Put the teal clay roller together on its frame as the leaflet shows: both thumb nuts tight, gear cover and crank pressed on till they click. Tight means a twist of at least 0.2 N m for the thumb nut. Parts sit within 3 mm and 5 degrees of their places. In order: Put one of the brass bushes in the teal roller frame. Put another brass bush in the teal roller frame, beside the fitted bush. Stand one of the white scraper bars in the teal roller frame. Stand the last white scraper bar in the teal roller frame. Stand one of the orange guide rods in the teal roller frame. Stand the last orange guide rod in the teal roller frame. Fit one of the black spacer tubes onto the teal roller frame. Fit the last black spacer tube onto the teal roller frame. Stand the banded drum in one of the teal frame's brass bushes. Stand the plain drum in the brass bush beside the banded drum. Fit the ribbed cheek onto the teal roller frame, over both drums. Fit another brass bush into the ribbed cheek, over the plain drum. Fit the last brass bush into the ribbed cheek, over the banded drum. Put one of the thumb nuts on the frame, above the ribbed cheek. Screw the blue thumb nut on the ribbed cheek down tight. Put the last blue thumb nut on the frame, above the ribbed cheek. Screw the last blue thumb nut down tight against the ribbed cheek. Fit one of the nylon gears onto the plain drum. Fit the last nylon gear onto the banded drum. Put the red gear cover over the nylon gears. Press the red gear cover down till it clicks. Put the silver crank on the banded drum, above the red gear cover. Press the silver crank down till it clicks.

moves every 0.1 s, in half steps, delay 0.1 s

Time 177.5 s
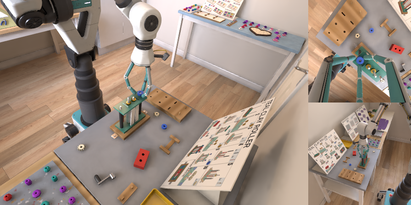C543 R494615390499600499475499403030t500479699i519511699m481511699e424486371

R500492503502362501500e483552429
R500494503502362501500t500499500e484552438
R499494502502362501500
R499496502502362501500e488550449
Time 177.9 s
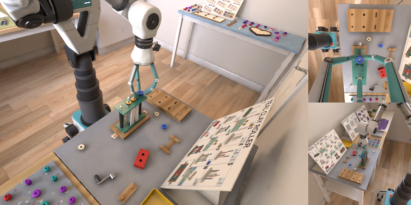C543 R495614390499600499563500422031t500478699i519511699m481511699e422495360

R499496502500362500500
R499498504500360500500
R499498504500360500500e493548461
R500498503502362501500
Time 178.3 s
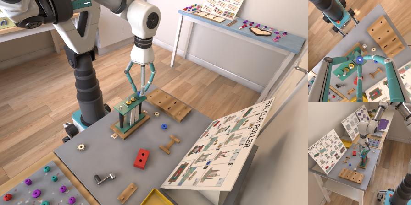C543 R494613390500600499599500484031t500478699i519511699m481511699e420503352

R500498503502362501500e494542469
R500498503499362502500
R500498503500360500500e496538476
R500498503500360500500
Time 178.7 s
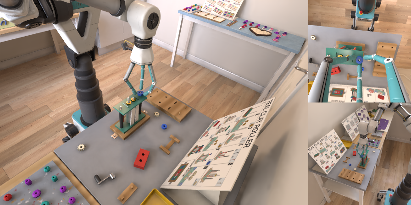C543 R495613390500600500572500570031t500478699i519511699m481511699e419510348

R499498502500362500500e495536478
R499500502500362500500
R500500503500362500500e498532483
R499502504500360500500
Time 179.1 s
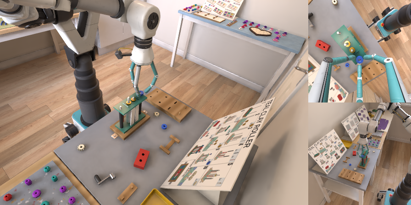C543 R494613390500600500508500600031t500478699i519511699m481511699e419516344

R500502503500360500500e499530486
R499502502500360500500
R499502502500362500500
R500504503500362500500e497534485
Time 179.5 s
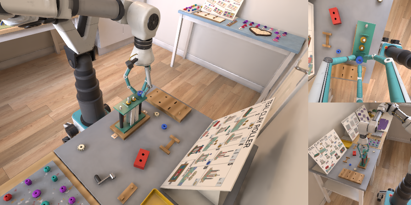C543 R494614390500600500431500573031t500478699i519511699m481511699e419522342

R500504503500362500500
R500502503498360499500e498524490
R499502504500368500500
R499502504500406500500
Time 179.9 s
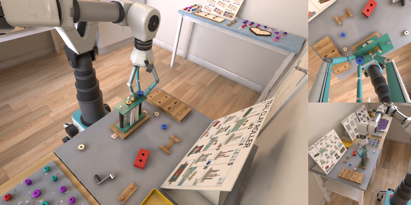C543 R494615390500600500401500489031t500478699i519511699m481511699e419526340

hold
hold
hold
hold
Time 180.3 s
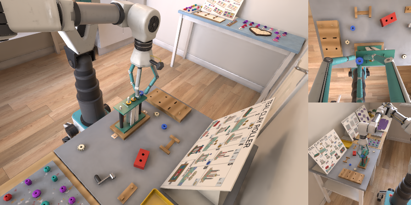C543 R494615390499600500405500468031t500478699i519511699m481511699e419528340

hold
Rt500504500i496498500m504497500
hold
Rt500504500i496498500m504498500
Rt500504500i496498500m504498500
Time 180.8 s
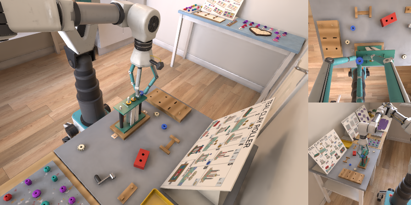C543 R494615390499600500405500469021t500482699i514508699m485508699e419528340

Rt500499500i500499500m501500500
Rt500505498i493495497m508495497
Rt500512496i485491494m516491494
Rt500516494i479488491m521488491
R500496503500522500500i480489492
R499496502500564500500e496490502
R499496502500602500500t500514496i480488492
R499496502498622499500e495476506
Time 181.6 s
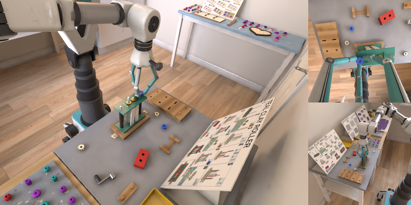C543 R494615390500600501401500489019t500484698i514508699m486507699e419526340

R499496502500628500500
R499496502500630500500e498476509
R499498502500630500500
R499498502499630502500e498476509
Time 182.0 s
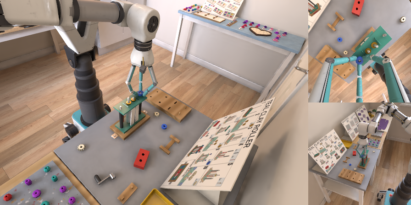C543 R495615390500600501421500561019t500484698i514508699m486507699e419522342

R499496502499630502500
R499496502500630500500e498472512
R499498502500630500500
R497496503500630500500e497470513
